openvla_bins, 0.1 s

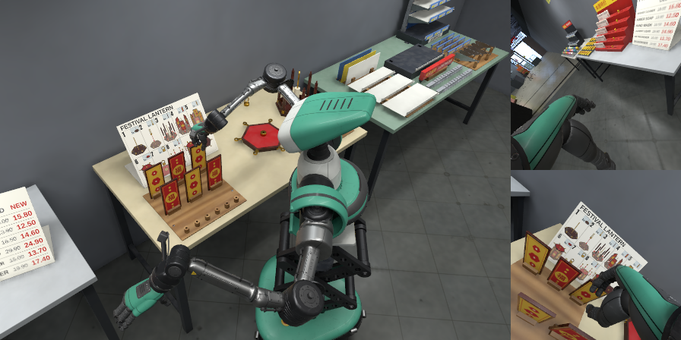R -231 -101 1664, -4 70 71, -68 -54 49, 21, tips 15 29 124, 24 65 125, 6 65 125, -10 41 66, -21 39 60. L -290 365 1041, -4 72 69, 94 -21 27, 96, tips 15 12 123, 21 -106 124, 4 -106 125, -13 -107 122, -28 -104 102. Base. Camera 1323, 3 -72 -69

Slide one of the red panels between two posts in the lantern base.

116 138 116 129 130 129 56 128 128 128 128 128 128 128 128 128 128 128 128 128 128 128 128 128 128 128 128 128 255 128 128 128 128 128 128 128 128 128 128 128 128 128 128 128 128 128 128
